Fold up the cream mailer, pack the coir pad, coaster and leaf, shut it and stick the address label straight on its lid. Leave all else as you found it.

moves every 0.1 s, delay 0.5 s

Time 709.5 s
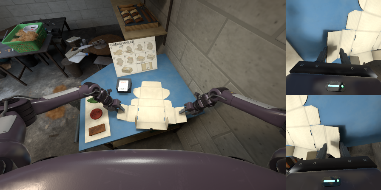C556 R572680329458591502591542495042e617574268 L459680335543590498590457495042e393579283 E500556

R471481500500500499500e495497511 L528481498500500501500
R471484500499500496500 L528484497500500503500
R472488501499500494500 L527488498500500506500
R477493501500499493500 L522493498500500507500
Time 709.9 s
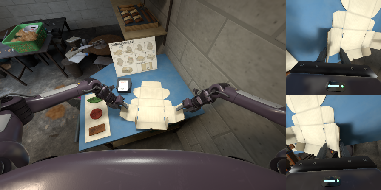C556 R561667330454589503588546495042e619571266 L470667335546589498589454495042e392576284 E500556

R499502499500499495500 L500502499500500505500
R522511498500500498500 L477511500e493497497
R535517496500500498500 L464517500501500502500
R537518496500500497500 L461519500501500504500
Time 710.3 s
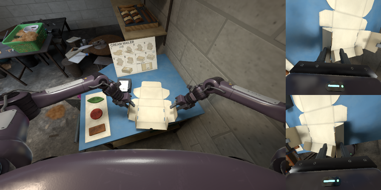C556 R549660331459591502591541494042e617570272 L482660334542591498591458495042e398576290 E500556

R536520497500500495500 L462520501500500505500
R534520497500500493500 L465520501500500506500
R528514498500500493500 L472515501500500507500
R520504499500501493500 L479505501501500507500
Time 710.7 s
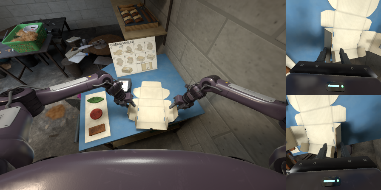C556 R553663330464593502593537495042e616570272 L477662334537593498593463495042e399574290 E500556

R511485502500500492500e499491507 L489485503501500507500
R501470507500500492500 L498470506500500508500
R491472517500500493500 L510473516500500507500
R483484527499500495500 L519484525500500505500e532494527
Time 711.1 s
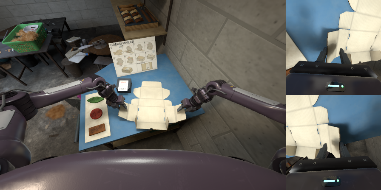C556 R570672329472596502596528495042e618570269 L461672335528596498596472495042e395575287 E500556

R478494536499500496500 L525493533500500504500e542495530
R475500538499500496500 L528500535500500504500
R476507533500500496500 L527507531501500504500
R478514526501500496500 L523514524501500504500
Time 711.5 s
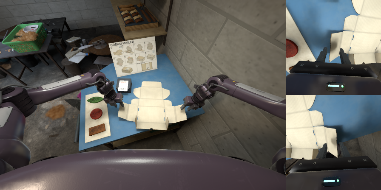C556 R571663334483598502598517495042e617567273 L460663340518598499598482495042e398571292 E500556

R483526516501500496500 L517527515501500504500
R488534509500500497500 L513534508501500503500
R494524503500500498500 L506524502
R497507501
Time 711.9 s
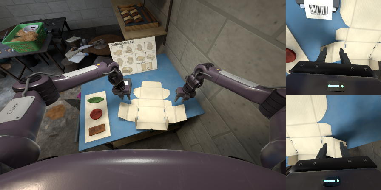C556 R561664349488599500599512495042e603570287 L471663353512599499599488495042e417570302 E500556

L498500498
hold
hold
hold
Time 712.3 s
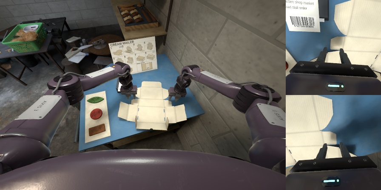C556 R556675354493600500600507495042e592575294 L478675359507600499600493495042e433575304 E500556

R499519499 L501519499
R497537499 L503537498
R497534498 L502534497
R498519499 L501519498
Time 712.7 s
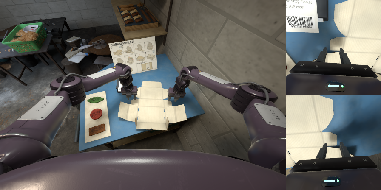C556 R556675355493600500600507495042e592576294 L478675359507600499600493495042e433575304 E500556

R496508498 L502508497
R494502498 L504502497
R493500498 L505501497
R493500499 L507500497
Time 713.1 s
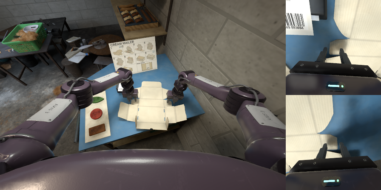C556 R555687354493600500600507495042e586581294 L479687359507600499600493495042e441581302 E500556

R495498499 L507498496
R496496499 L503496497
R496491499 L503491497
R495486499e501492504 L504486497
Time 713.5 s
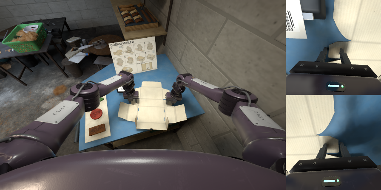C556 R554689355493600500600507495042e584582295 L479689360506600500600494495042e445582302 E500556

R492484499 L505484496
R492485499 L506485496
R498494499500500503500 L501494497500501497500
R505504499500500505500 L495504498500501495500
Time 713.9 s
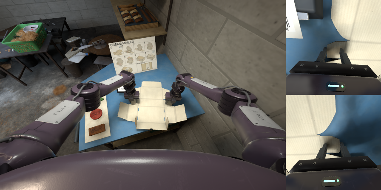C556 R553688354494600500600506494042e584582295 L480688359506600499600494495042e444581302 E500556

R506511498501500505500 L492511498500500494500
R505512498501500504500 L494512498500499495500
R500508498500500504500 L498507498500500496500
R496502499500500504500 L502501498500500497500
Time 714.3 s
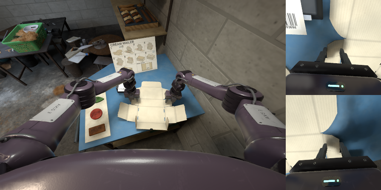C556 R552683355493600500600507495042e586579296 L481683359507600500600493494042e441580303 E500556

R495496499501500504500 L503496497500500496500
R494491499501500506500 L505492497499500493500
R493487499500500510500 L505488498499500490500e488496500
R492484499501500513500 L507484497500500487500e481496500
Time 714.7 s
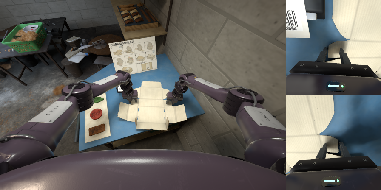C556 R554688354486599500599514495042e587581294 L480688359515599499599485494042e439582302 E500556

R490483499501500514500 L509483497500500485500e481498498
R488483499501499515500 L511483497499501485500e487501496
R487485499501499514500 L512484497499501486500e491502497
R490487499501500512500 L509486497499500488500
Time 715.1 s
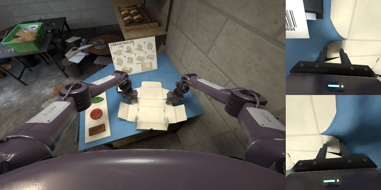C556 R553686355479598501598521494042e589581293 L481686359522598498598478495042e436582301 E500556

R490488499500500509500 L508488497500500492500
R490489498 L510490498500500495500
R486492499 L512492498
R483495499 L515494497
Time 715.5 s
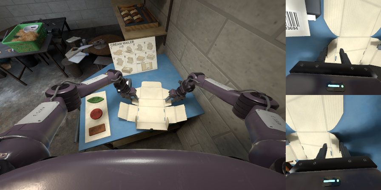C556 R549679355458591502590542495042e596580289 L484679359543590498590457495042e425581300 E500556

R481498499500500501500 L517497497
R482500499 L517501498
R484503500 L516503498
R484505500 L515505497
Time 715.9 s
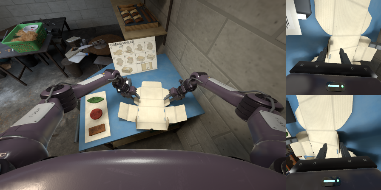C556 R545675355451587502587549495042e597580288 L489675358550587497586450495042e423581299 E500556

R485507499 L514507497
R485509499 L513509497
R487511499500500498500 L512511497500500502500
R488513499500500496500 L510513497500500504500
